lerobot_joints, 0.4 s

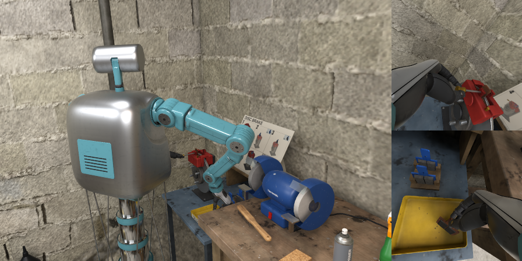R joints 21 75 -85 118 10 -49 155, 222 -348 88, 5 49 -87, 34 -83 -44, 3, tips 15 38 125, 20 56 126, 4 55 125. L joints 23 5 -84 99 -52 -88 166, 385 -73 268, 75 -59 -31, -60 -80 9, 1, tips 15 -36 124, 16 -57 125, 7 -45 63. Torso joints 426. Base. Camera -1051 -917 909, 85 44 -29, 45 -89 -5
{"right_j1.pos": 20.6, "right_j2.pos": 75.5, "right_j3.pos": -85.1, "right_j4.pos": 117.6, "right_j5.pos": 10.3, "right_j6.pos": -49.1, "right_j7.pos": 154.8, "right_grip.pos": 3, "right_thumb_x.pos": 15.1, "right_thumb_y.pos": 37.8, "right_thumb_z.pos": 125.4, "right_index_x.pos": 20.4, "right_index_y.pos": 56.4, "right_index_z.pos": 125.7, "right_middle_x.pos": 4.4, "right_middle_y.pos": 55.5, "right_middle_z.pos": 125.5, "left_j1.pos": 22.5, "left_j2.pos": 5.1, "left_j3.pos": -84.0, "left_j4.pos": 99.3, "left_j5.pos": -52.3, "left_j6.pos": -88.2, "left_j7.pos": 166.3, "left_grip.pos": 1, "left_thumb_x.pos": 15.2, "left_thumb_y.pos": -35.6, "left_thumb_z.pos": 124.0, "left_index_x.pos": 15.9, "left_index_y.pos": -57.4, "left_index_z.pos": 124.9, "left_middle_x.pos": 6.6, "left_middle_y.pos": -45.1, "left_middle_z.pos": 63.0, "t1.pos": 425.9, "forward.pos": 0.0, "left.pos": 0.0, "turn_left.pos": 0.0}

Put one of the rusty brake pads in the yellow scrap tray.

{"right_j1.pos": 24.5, "right_j2.pos": 82.8, "right_j3.pos": -81.7, "right_j4.pos": 128.8, "right_j5.pos": 16.7, "right_j6.pos": -54.4, "right_j7.pos": 149.0, "right_grip.pos": 20, "right_thumb_x.pos": 15.1, "right_thumb_y.pos": 28.6, "right_thumb_z.pos": 124.8, "right_index_x.pos": 20.4, "right_index_y.pos": 65.0, "right_index_z.pos": 125.5, "right_middle_x.pos": 4.4, "right_middle_y.pos": 64.7, "right_middle_z.pos": 125.4, "left_j1.pos": 22.5, "left_j2.pos": 5.2, "left_j3.pos": -84.0, "left_j4.pos": 99.3, "left_j5.pos": -52.3, "left_j6.pos": -88.1, "left_j7.pos": 166.2, "left_grip.pos": 0, "left_thumb_x.pos": 16.9, "left_thumb_y.pos": -49.8, "left_thumb_z.pos": 119.0, "left_index_x.pos": 19.0, "left_index_y.pos": -42.7, "left_index_z.pos": 119.1, "left_middle_x.pos": 6.6, "left_middle_y.pos": -45.2, "left_middle_z.pos": 63.0, "t1.pos": 425.9, "forward.pos": 0.0, "left.pos": 0.0, "turn_left.pos": 0.0}
